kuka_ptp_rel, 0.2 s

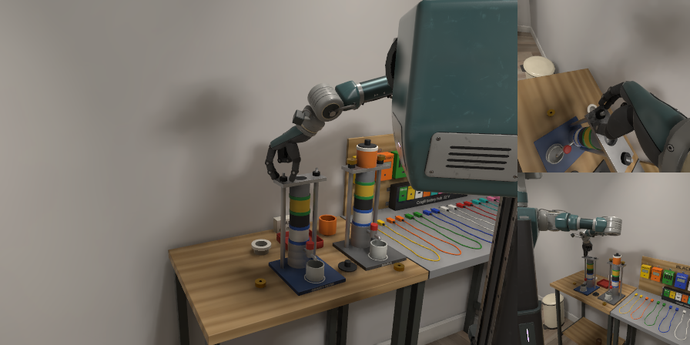R joints 93 114 -113 134 -136 52 -123, 337 -404 287, 0 2 -100, 94 -34 -1, 35, tips 15 22 124, 24 71 125, 6 72 125, -10 40 66, -21 39 59. Torso joints 858. Base. Camera 169 578 595, 22 -93 -29, -97 -23 -1

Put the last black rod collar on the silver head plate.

PTP_REL {A1 -0.15, A2 0.28, A3 1.70, A4 0.32, A5 1.66, A6 0.84, A7 -0.99}
GRIP(30.9)
SET_thumb({thumb_x 0.1, thumb_y -5.0, thumb_z 1.0})
SET_index({index_x 0.0, index_y 2.7, index_z 0.0})
SET_middle({middle_x 0.0, middle_y 2.9, middle_z 1.0})
SET_ring({ring_x 0.0, ring_y 0.3, ring_z -1.2})
SET_little({little_x 0.7, little_y 0.0, little_z -1.1})
